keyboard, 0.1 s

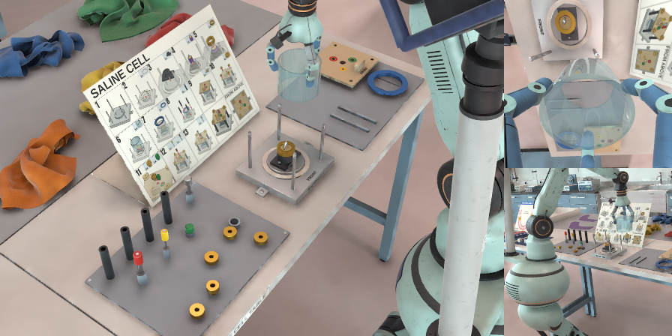R 101 891 1225, 0 100 1, -37 -1 93, 94, tips 0 -56 147, 47 27 147, -47 27 147. Base. Camera 1100, 0 70 71, 100 1 0

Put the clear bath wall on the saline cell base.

> a5 s22 q1 x15
